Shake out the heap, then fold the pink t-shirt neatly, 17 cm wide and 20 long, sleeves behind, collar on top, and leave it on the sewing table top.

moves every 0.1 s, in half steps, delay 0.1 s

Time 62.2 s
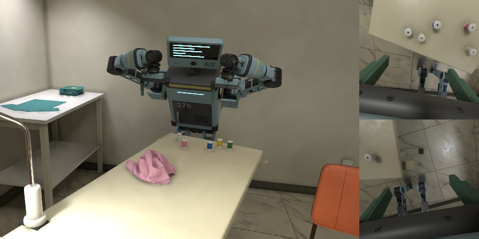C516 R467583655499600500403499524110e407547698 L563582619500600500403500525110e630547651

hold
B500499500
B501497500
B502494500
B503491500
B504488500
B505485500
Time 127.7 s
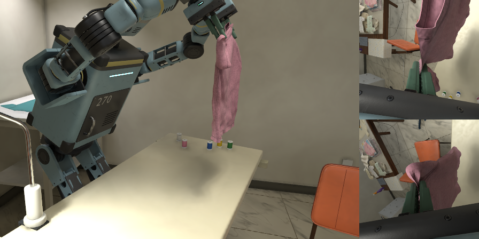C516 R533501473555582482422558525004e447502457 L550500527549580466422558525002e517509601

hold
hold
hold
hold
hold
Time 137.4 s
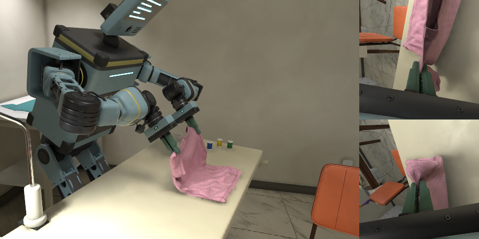C516 R503603495559577475430564530004e438553440 L524602549553576462429564530002e522569642

R457542518 L456544520
R457542518e499526506 L456544520
R458542520 L457544518
R455542518 L455544518502500498500
R455542518 L456542520
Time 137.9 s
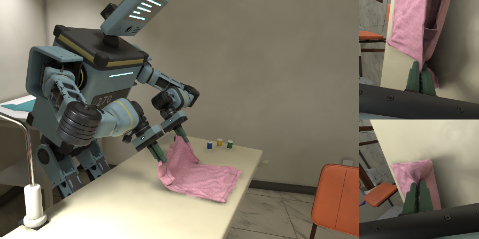C516 R491615501559577475430564530004e437563441 L511615555553576462430564530002e516579644

R456540520 L454542520
R458538520e507524513 L456542520e482528504
R456540522e540482519 L455542518e482526504
R458538522e575444531 L455540518e480528504
R459536518e589434546 L457538518e478528504
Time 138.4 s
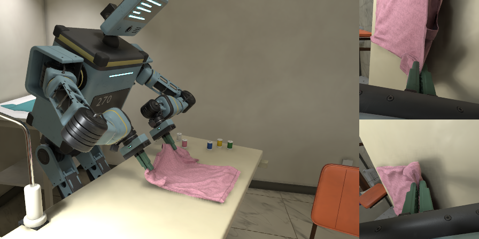C516 R479626506560576475430565530004e444562446 L498626560553576462430564530002e511587645

R459534516e583448557 L459536518e480526504
R467528511e563468555 L467528513
R475520508e544484544 L475520510
R486510505e524492524 L488512505
R494504503e509498509 L496504502
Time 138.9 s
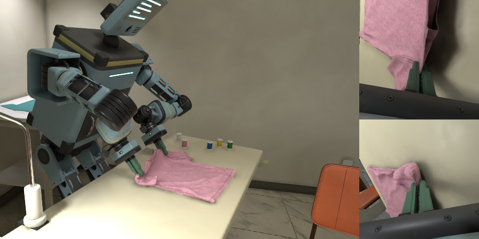C516 R471632509560576475430565530004e459554458 L491632563553576462429564530002e507592646

hold
hold
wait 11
R500500500500500500520 L498500500500500500521
hold
hold
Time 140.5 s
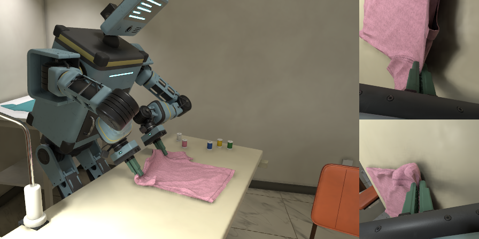C516 R471632509559576475430564530012e459554458 L490632563553576462429564530015e507592646

hold
hold
hold
hold
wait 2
R494502503503500506500 L494500503502500504500
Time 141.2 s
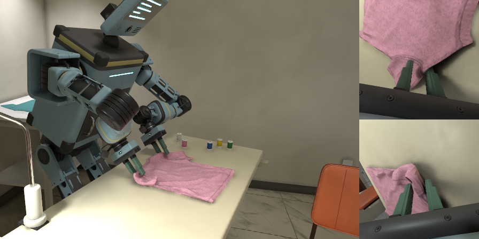C516 R471632509559576475430565530024e459554458 L490632563553576462429564530023e507592646

R486502505505500512500 L488500505505500510500
R481502508505500516500 L481502508505500516500
R477502510508500519500 L475504510508500521500
R477502510510500523500 L475504512510500523500
R477502510510500525500 L477502510510500525500
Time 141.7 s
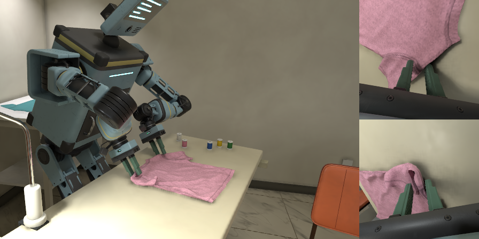C516 R466633511548585479422553533024e458553457 L486633565542584467422553533023e507592646

R479502510510500525500e482488476 L481500508510498527500
R485496507512500525500e471490468 L485496507510498527500
R486484503512500525500e471478468 L486486505510500525500
R488472503510500525500 L488472503510500525500
R490462505510500527500 L490462503510500525500
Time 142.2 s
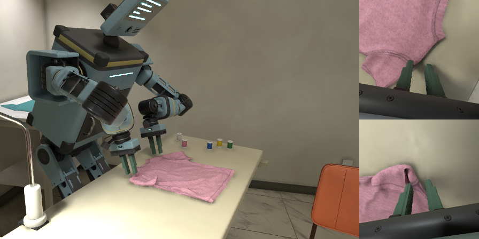C516 R461630513525596489411527538024e452546449 L481630567519595477411526537023e510590646

R492456505510498525500 L492456503510498525500e521474486
R498456500508490517500 L498456500508492517500
R502460498503482510500 L504460500505484510500
R508462495501480506500 L512462499505478508500e519476484
R511462491501478506500 L522460498503478506500e527458488
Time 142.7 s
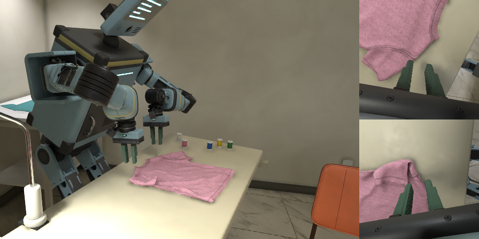C516 R461620513511599496405512530024e448535446 L481620568507598484406511531023e513586642

R517462486501478506500 L530460493503478506500e531448491
R521462484501478506500 L535462493503478506500e528446495
R524460480501478506500 L541460492503478506500e520454498
R528460475501478506500 L547460492503478506500e514464501
R534460473501478506500 L555458489503478506500e518452500
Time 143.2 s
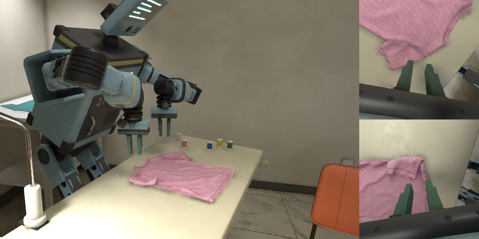C516 R467608508505600498400505508024e441522443 L492608566504599488400505509023e521571641

R536460473501478506500 L559460487503478506500e518446500
R536462473500480504500 L561462486502478504500
R536466473500482504500 L557464487502482504500
R530472477500484504500 L549472490502486504500
R522480482500488502500e494490501 L537480493502490504500
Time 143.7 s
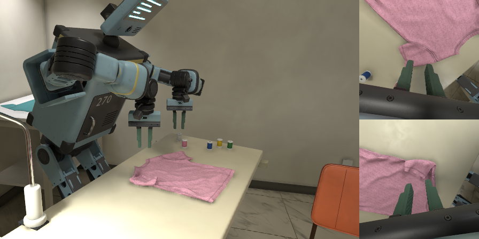C516 R476598501501600500400501490024e436518441 L507598563501600491400501491023e524561640

R511490491e496490500 L520488496500494502500
R504496498
hold
hold
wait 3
L498502500
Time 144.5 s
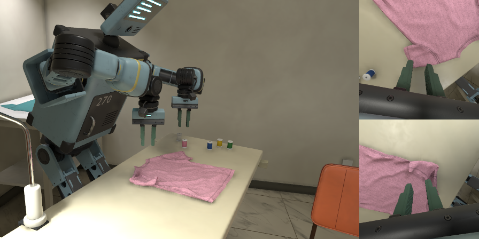C516 R478597500501600500401501488024e435517441 L510597562501600491401500488023e524561640

hold
hold
hold
Re500512496
Re499532490
Re499550486
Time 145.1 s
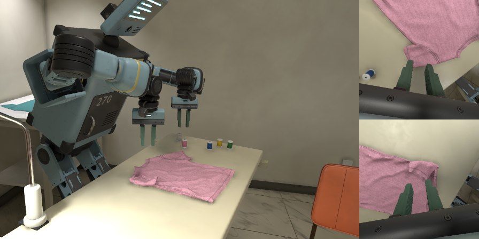C516 R478597500501600500401500488024e435520440 L509597562501600491401500488023e524561640

Re497554486 Le500502498
Re499554490
R500500498e495552488
Re497554492
Re500552496
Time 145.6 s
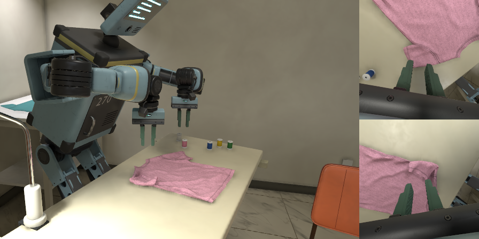C516 R478597500501600500401501488024e434534437 L509597562501600491401500488023e524561640

R502500502500498500516e504546502 L502498498500498500510
R505500514500494500500e515530509 L512500495500494500500
R508502527500490500500 L523502492500490500500
R514504543500484500500 L533504489500484500500
R517506555500478500500 L541504484500478500500
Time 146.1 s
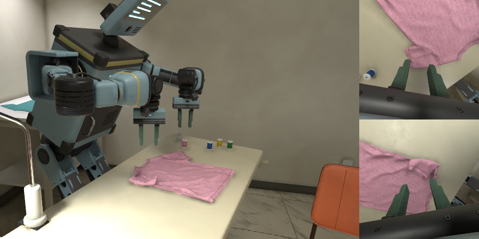C516 R479597504500600500402500482040e440541440 L513597561501600491402500482033e524561639

R520506562500474500500 L549506482500474500500
R522508564500472500500 L551508481500472498500
R524510566500472500500 L549508482500472498500
R524510566500472500500 L547510482500472500500
R522510566502472500500e551502552 L546512480500472500500
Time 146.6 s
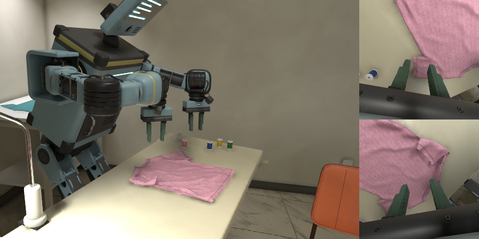C516 R484599519500600499408500461040e452543449 L524599556503600492408500461033e525561636

R522512566502472500500e547502552 L542512480500472500500e502498482
R524512564500472500500 L539512482500474498500
R524514564500474500500 L539512482498474498500
R524518562500478500500 L537516483498476498500
R524518562502480498500 L536516481498478498500
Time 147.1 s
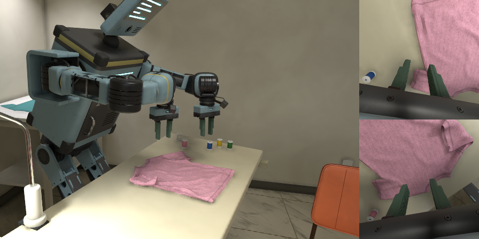C516 R491603539499600499422499437040e467545468 L537603551505600493422500437033e525562629

R526518562502480498500 L532520481498480498500
R526520562500480500500 L533522483500480498500
R526524562500480500500 L531524483500480498500
R526526562502478500500 L531526483498480496500
R525528560502478498500 L528528481498480496500
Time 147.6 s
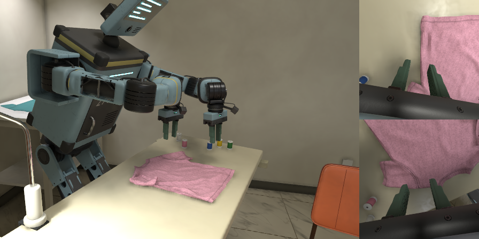C516 R498609556500600500436499423040e475549485 L546608546508599494436500423033e525564623

R525530560500480498500 L526530482498480498500
R525532560500480500500 L524532482498480498500
R525532560500480500500 L525532484500480498500
R525532554500482498500 L521532486500480498500
R522530548502482498500 L519530486498482498500
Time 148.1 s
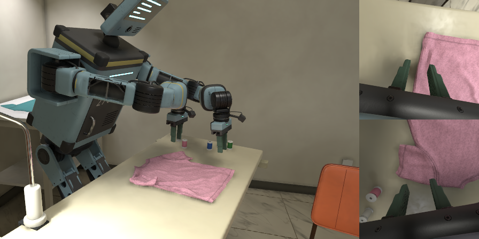C516 R505617572500600499452499412040e478554503 L553617541511599494452500412033e523567616

R518524539502486500500 L513524489498486498500
R513518529500490500500 L509518491500490498500
R507510515 L504510496
hold
hold
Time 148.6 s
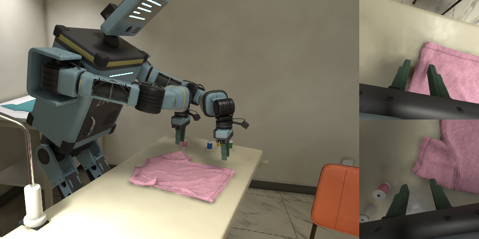C516 R509622580500600499461499408040e478556510 L556622539513599495461500408033e522569614

hold
R502508500 L500508498
R504518498 L500518496
R506528495 L500528496
R507534493 L500534496e495508494
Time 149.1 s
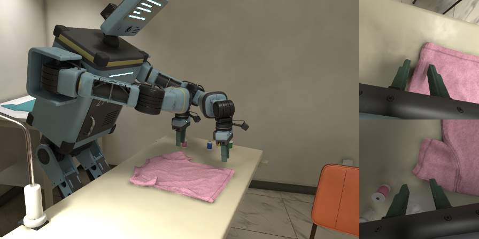C516 R510626579500600500461500408040e477558511 L556625538513599495461500408033e521570613

R507538493 L499538494e495510492
R508538495 L499536492e493512493
R506532495 L499530494
R504522498 L500520496
L500512500
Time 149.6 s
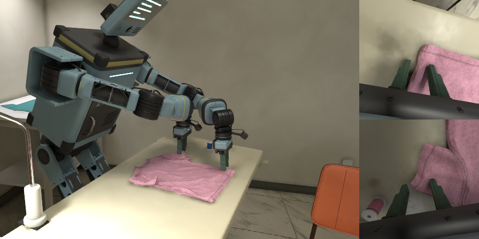C516 R511634578500600499461500408040e476562512 L556634536513599495461500408033e520573611

R500504500
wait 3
L500502500
R500502500
R500504500 L500504500
R500506500 L500506500
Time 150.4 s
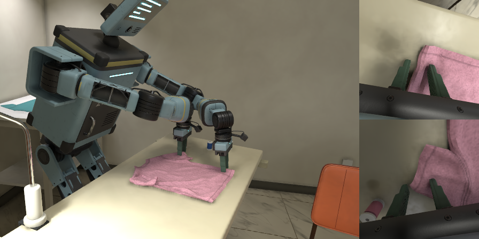C516 R511635578500600500461500408040e476563512 L556635537513599495461500408033e520573611

R500506500 L500506500
R500506500 L500506500
hold
L500502500
hold
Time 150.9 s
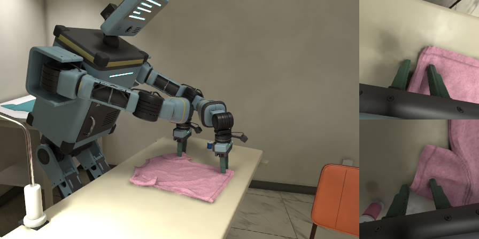C516 R511636578500600500461500408040e476563512 L556636536513599495461500408033e519574610

hold
R500502500 L502502500
R500504500 L502504500
L500504500
R500504500 L500504500
L500506500
hold
R500506500
hold
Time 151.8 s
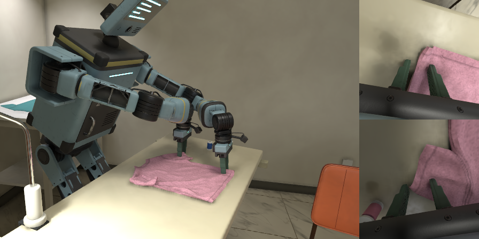C516 R511636578500600499461499408040e476563512 L556636536513599494461500408033e519574610

hold
R500504500502500500497 L500506500500500500497
hold
R502504500502500500497 L500504502502498500497
hold
R500506500500500500497 L502506502500500500497
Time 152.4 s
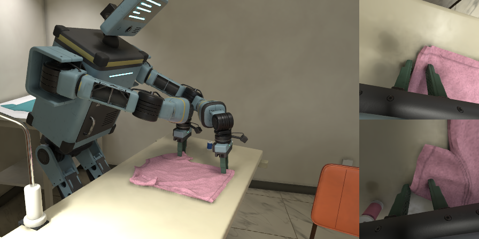C516 R511636578500600500461500408035e476563512 L556636536513599495461500408027e519574610

hold
R500504500500500500497 L500504502502500500497
L500506502502500500500
R502504500502500500497 L500506502500500500497
hold
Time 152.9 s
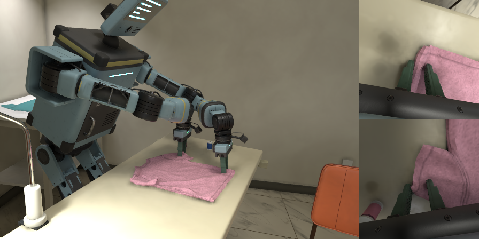C516 R511636578500600499461500408026e476563512 L556636536513599494461499408019e519574610

R500506500500500500497 L500506502502500500497
hold
R500504500500500500497 L502506502502500500497
hold
R500504500502500500497 L500506502500500500497
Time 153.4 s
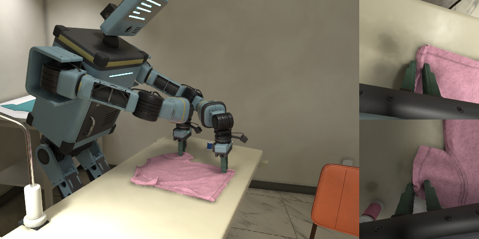C516 R511636578500600499461499408020e476563512 L556636536513599494461500408013e519574610

hold
R502506500500500500497 L500506502500500500497
hold
R500504500500500500497 L500506502502500500497
hold
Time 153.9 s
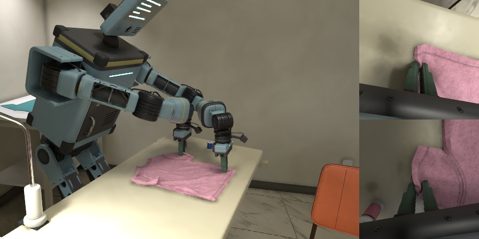C516 R511636578500600499461499408012e476563512 L556636536513599494461500408003e519574610

R500506500502500500497
hold
R500506500500500500497
L500506502500498502508
R502504500
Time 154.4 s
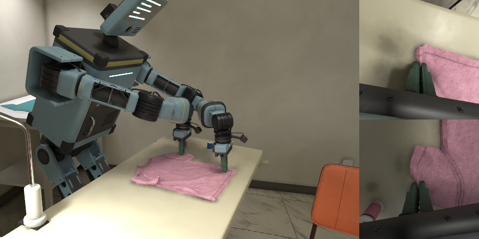C516 R511636578500600499461500408004e476563512 L556636536513599494461500408003e519574610

L500506502500500500500
hold
R500506500
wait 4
R500496498502500500500 L500504500502500500490
R500486496 L500500500504500500500
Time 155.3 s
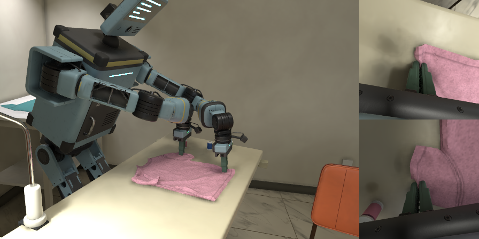C516 R511636578500600499461500408004e476563511 L556636536513599494461500408003e519574610

R497476492504500500500 L500496500504500498500
R495468488504500500500 L500492498504500498500
R495462484504500498500 L500490496504500498500
R494462482506500497500 L500488496504500498500
R492468483506500497500 L498490498506500495500
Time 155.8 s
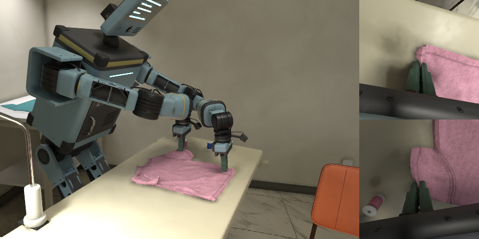C516 R510629575502600503461503408004e477559504 L556635536515599497461503408003e519573608

R492470481508500497500 L498492496508500495500
R490472477508500497500 L498492496508500495500
R489474471510500497500 L497490494507500493500
R489476469510500497500 L497492494509500493500
R487476467510500497500 L497492494509500493500
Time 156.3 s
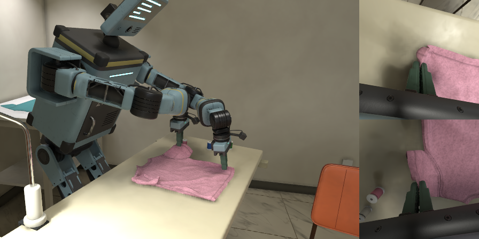C516 R508621568504599511461512409004e475556490 L555632534520598504461511409003e519571604

R485478467510500495500 L497492494509500493500
R485482463510500495500 L497494492509500493500
R485486463510500497500 L497496494509500493500
R485490463510500497500 L497496492509502493500
R485496465512500495500 L497498494509502491500
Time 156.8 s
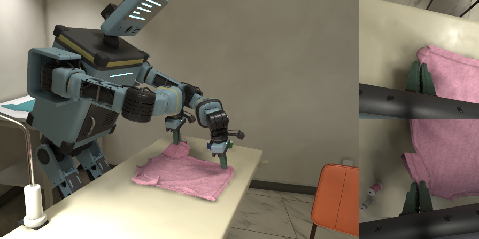C516 R504616560508598519462521410004e471555478 L555631533526596511462521410003e518570600

R487500465512500495500 L495498492509502491500
R485504465512500495500 L495500492511500491500
R485506465512500495500 L497498492511500491500
R485510463512500495500 L497500492511502491500
R485514463512500495500 L495500492511502493500
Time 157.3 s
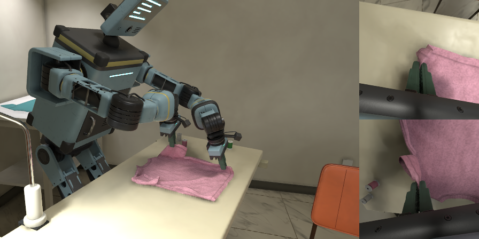C516 R499616549513594530463533413004e460559461 L554630531534592521463533413003e516569593

R487516465512500495500 L495500492511502491500
R487516465514500495500 L495498490511502491500
R487518467514500495500 L497498492511502491500
R487518469512500495500 L497498492511502491500
R488520473512500495500 L497502494511502491500
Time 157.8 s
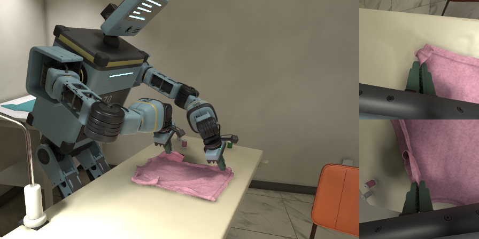C516 R496621540517589541465545418004e448564449 L553630529542586529465545418003e512568586

R490524475514500495500 L497502494511502491500
R490526475514500495500 L495506494513502491500
R490528475514500495500 L497508494513502491500
R490530477512500495500 L497508494511502493500
R492530481512500495500e467510485 L498508496509502493500
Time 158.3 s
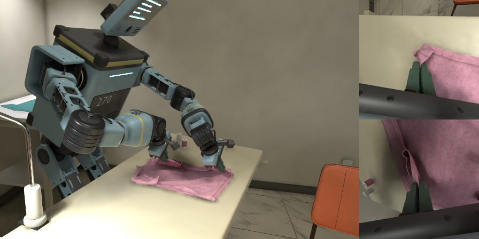C516 R493627533521583552468556424003e435569443 L552631527549578538468557424003e506569578

R495524486510500495500 L498508498507502493500
R497518490506500495500 L500506498506500495500
R497510494 L500502498504500498500
hold
R500500500
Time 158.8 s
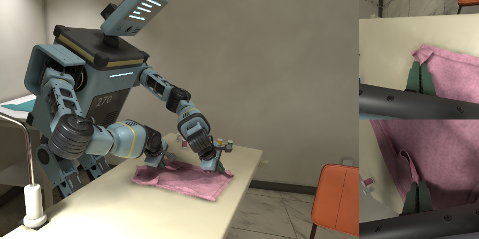C516 R491632530524579557470562427003e431570441 L552632526553574541469562428003e503570575

hold
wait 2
L498500498
L497502494
L495502488500502498500
L493500485500504496500
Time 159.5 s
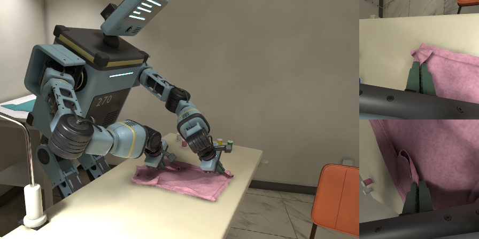C516 R491632530524579557470561427003e431570441 L551633525553574541469562428003e502570574

L493500487498504496500
L495500488498502496500
L497502490
L495502490500502498500
L497500494
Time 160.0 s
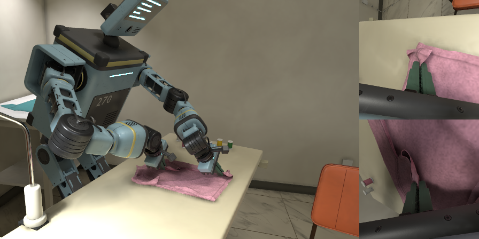C516 R491632530524579557470561427003e431570441 L550633522556573539469562428003e500570572

hold
hold
hold
R500500500502500500516 L500500500500500500518
hold
hold
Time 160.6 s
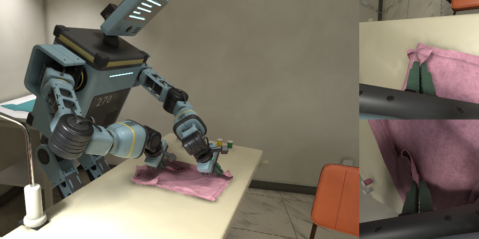C516 R491632530524578557470562428017e431570441 L550633521557573538469562428009e501570572

hold
hold
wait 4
R497502494494500503500 L497500494496500502500
R495502488488500505500 L495500488490500505500
R493500485485500507500 L494500482487498507500
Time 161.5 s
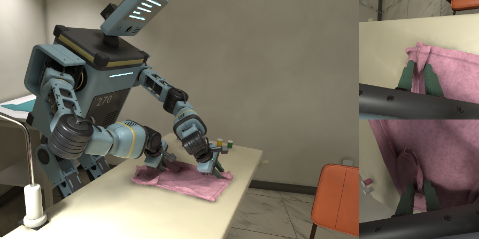C516 R491632529523580555469560426019e432569441 L549633521556574537468560426020e501570573

R490498481481500510500 L494502480483498512500
R490498479477500510500 L492500481479498512500e519490514
R492494483475500510500 L493496485479498512500
R495486486475500510500 L493486491479498514500
R497474488475500512500 L493478493478498518500
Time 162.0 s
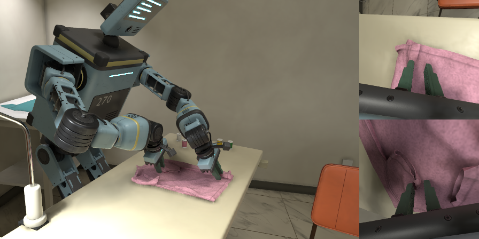C516 R489631524516591538464541416019e438564442 L547632516547585524465543417021e506568577

R497462492475500512500 L493466495478498518500
R497456492475498510500 L492458497479498516500
R499458490477498508500 L492460499485498515500
R501464488480500506500 L490466501489498513500
R505470486484500503500 L484470505491498511500
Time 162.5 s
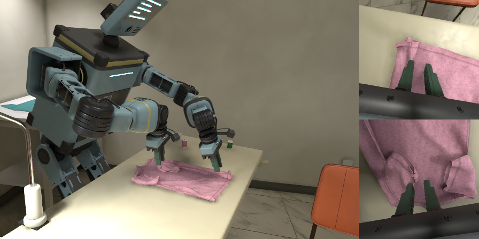C516 R489621521508598516462518409019e447555447 L545622515533594509461522410021e513566586

R507472483486500501500 L481470514495498510500
R510472479486500499500 L478472518497498510500
R512472473488500499500 L476474522495498510500
R513476469488500501500 L470476529495500510500
R515478467486500501500 L467476535497500510500e518502543
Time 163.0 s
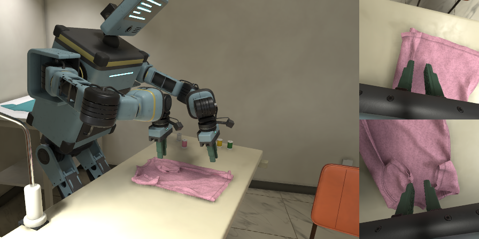C516 R491613515507600503462506408019e449548447 L539614520524597504461513409021e518566595

R519478462486500499500e502470500 L463476539497500510500e518500545
R518478458488500499500 L462476542495498510500e516504549
R522480454486500499500 L456478546495498510500e515502553
R524484454486500499500 L454480550497500510500e519488557
R524486454488500499500 L456482550497500510500e521472556
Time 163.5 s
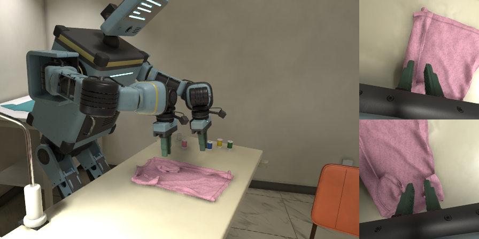C516 R496607504507599491462494408019e449542446 L528608531515599500461505408021e522565609

R522490454488500501500 L456488550497498510500e517478553
R519492462490500501500 L464490541e508492543
R512496473494500501500 L471494531499500506500e503502530
R507498483 L485496515
R501500494498500498500 L496500504
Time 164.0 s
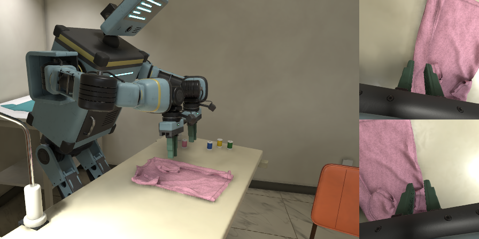C516 R501605495507598483462487409019e448540446 L518605542508600497461500408021e525563619

R502500500
hold
R502502500500500500514 L498502500500500500512
R511504493502500500500 L486504499496500502500
R525506486 L472510501491500507500
